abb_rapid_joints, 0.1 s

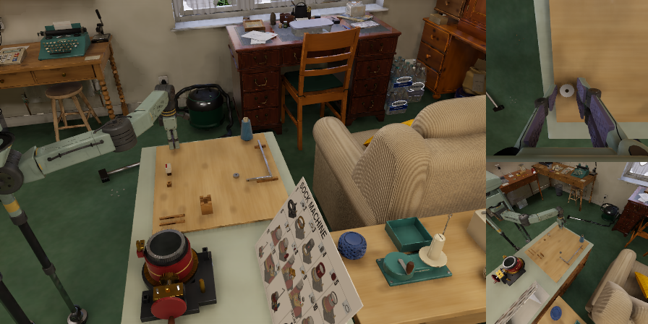R joints -7 96 -97 65 -82 86 73, 723 411 35, 0 0 -100, -2 -100 0, 34. Torso joints 610. Base. Camera 839 -1047 942, 10 80 -59, 98 -17 -5
MoveAbsJ [-7.4,95.7,-96.9,64.9,-81.9,86.3,72.7], vmax, fine, tool0;
g_MoveTo 34.4;
Set_torso [610.0];
Set_base [0.0,0.0,0.0];

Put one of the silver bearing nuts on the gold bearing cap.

g_MoveTo 0.3;
Set_base [0.1,0.1,0.0];
